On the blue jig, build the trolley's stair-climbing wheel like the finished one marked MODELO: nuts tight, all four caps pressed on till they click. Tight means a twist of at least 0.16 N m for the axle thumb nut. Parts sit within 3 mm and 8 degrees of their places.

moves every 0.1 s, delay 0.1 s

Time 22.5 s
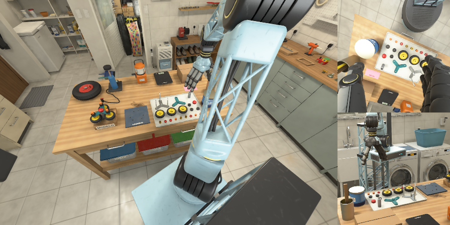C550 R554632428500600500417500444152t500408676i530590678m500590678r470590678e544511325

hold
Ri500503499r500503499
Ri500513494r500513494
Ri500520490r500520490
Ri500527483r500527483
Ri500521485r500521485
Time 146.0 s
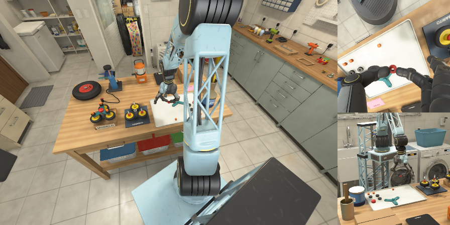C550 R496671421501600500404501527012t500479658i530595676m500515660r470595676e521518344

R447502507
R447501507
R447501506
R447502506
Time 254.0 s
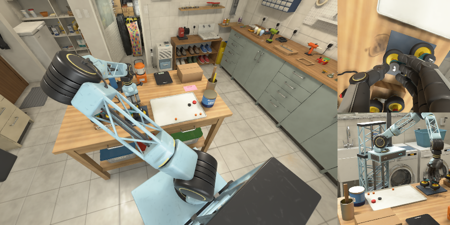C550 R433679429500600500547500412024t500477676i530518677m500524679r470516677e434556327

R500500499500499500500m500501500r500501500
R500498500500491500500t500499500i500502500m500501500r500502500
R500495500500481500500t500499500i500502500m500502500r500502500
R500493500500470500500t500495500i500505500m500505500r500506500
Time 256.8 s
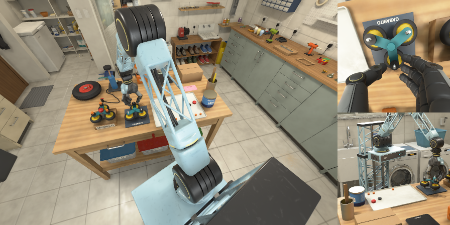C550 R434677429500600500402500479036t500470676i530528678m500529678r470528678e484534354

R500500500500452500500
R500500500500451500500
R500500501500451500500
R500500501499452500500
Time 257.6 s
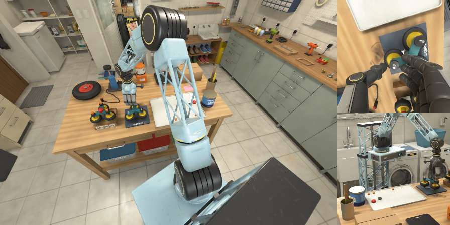C550 R433677429500600500521500402036t500470676i530528678m500529678r470528678e499537365

R499506500500460500500
R500507500500469500500
R500506499499482500500
hold
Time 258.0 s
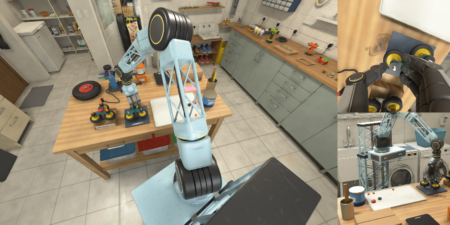C550 R433680429501600500556500417036t500470676i530528678m500529678r470528678e503540369

R500500500500500501500
hold
hold
hold
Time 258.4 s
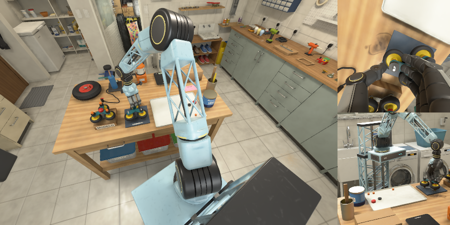C550 R433680429500600500556500417036t500470676i530528678m500529678r470528678e503540369

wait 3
Rt500504500i500497500m500497500r500497500
Rt500506500i500495500m500495500r500495500
Rr500495500
Rt500505500i500495500m500495500r500495500
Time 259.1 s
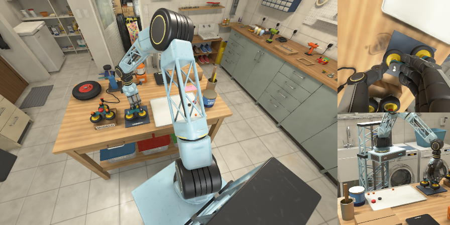C550 R433680429500600500556500417028t500474676i530524678m500525678r470524678e503540369

Rt500504500i500495500m500495500r500495500
Rt500504498i500499499m500498499r500499499
Rt500510496i500497498m500495498r500497498
Rt500514494i500496498m500493497r500495498
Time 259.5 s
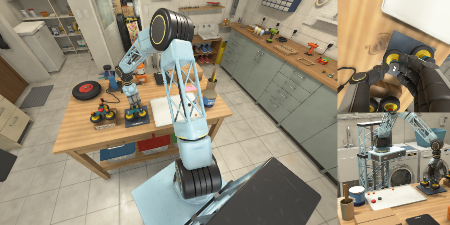C550 R433680429500600500556500417024t500477675i530520677m500524678r470520677e503540369

R500499500500509500500t500512496r500496499
R501499500500528500500m500492497r500497499
R501499499500542500500t500512496i500497499m500489497r500497499
R501500499500547499500i500498500
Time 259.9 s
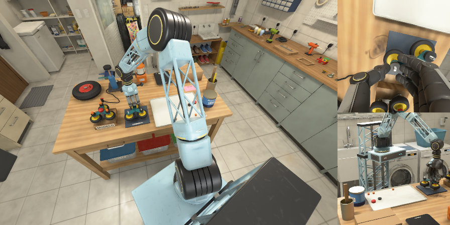C550 R433680429500600500523500403022t500479675i530517676m500525678r470516676e500539367

R501500499500548499500t500510496r500499500
R501500498500549500500t500509497m500489498
R501499498500550500500t500508498i500500501m500490498r500501501e479494485
R500500498500550500500i500501501
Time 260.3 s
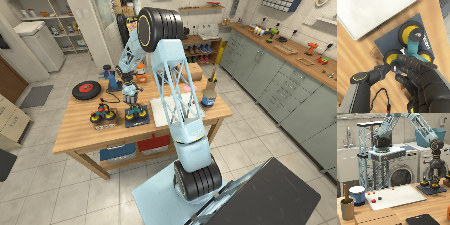C550 R434680429500600500452500412022t500479675i530516676m500525678r470515676e492536361

R500500498500550500500
R501500498500550500500t500507498m500493498
R500500498500550500500t500506498i500501500r500501500
R499500498500550500500t500504499i500502501m500494499r500502501
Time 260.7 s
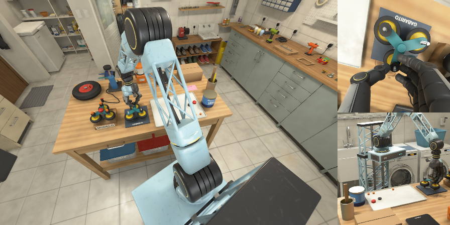C550 R434680429500600500402500478023t500479676i530517677m500525679r470516676e484535356

R499500498499550500500t500503499
R499500498499550500500
R499500498500549499500t500503499i500501500r500501500
R499500498500549499500t500502499i500502500m500495498r500501500
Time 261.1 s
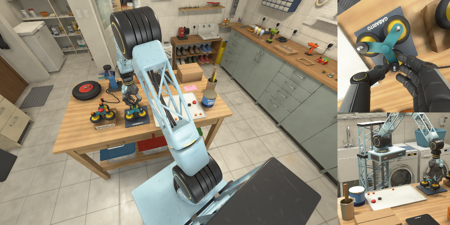C550 R434680428500600500409500542023t500478676i530518678m500525679r470518677e476535351

R499500499500548500500e478502486
R499500499500548500500m500494498
R499500499500548500500t500504499i500499500m500493498
R500501499500547500500t500505499r500499500
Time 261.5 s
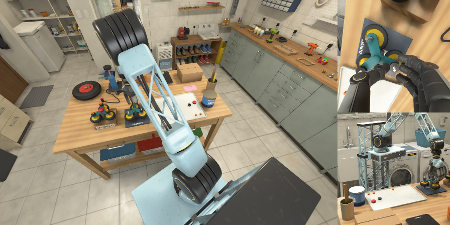C550 R434680428500600500461500592023t500478676i530519678m500525678r470518677e467536345

R500501499500547500500m500492498
R499500499500547499500
R499500500500548499500t500503499m500493498
R500501500500548500500t500502499r500501500
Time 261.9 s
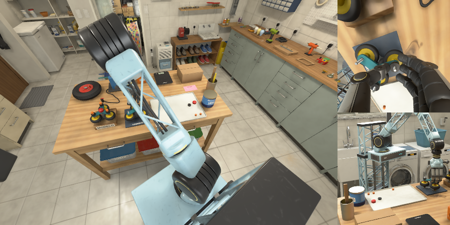C550 R433680428500600500531500595023t500479676i530518678m500525679r470518677e459539341

R500501500500547500500t500501499i500501500m500494498
R500500500500547500500e478510487
R500500500500548500500
R500501499500548499500t500504499i500499500m500492498
